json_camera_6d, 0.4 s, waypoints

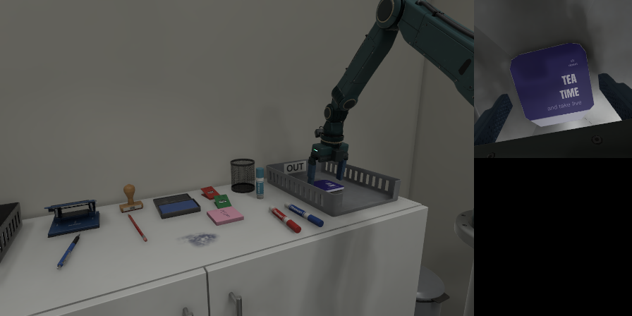R 290 69 943, -3 93 36, 91 -13 40, 110. Camera 328, -3 -97 -23
{"arm": {"position": [0.290, 0.069, 0.943], "rotation": [-0.423, -0.334, 0.842, 0.906, -0.126, 0.405], "gripper": 0.110}}

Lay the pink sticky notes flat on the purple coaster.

{"arm": {"position": [0.258, -0.004, 0.905], "rotation": [-0.415, -0.335, 0.846, 0.910, -0.126, 0.396], "gripper": 0.090}}
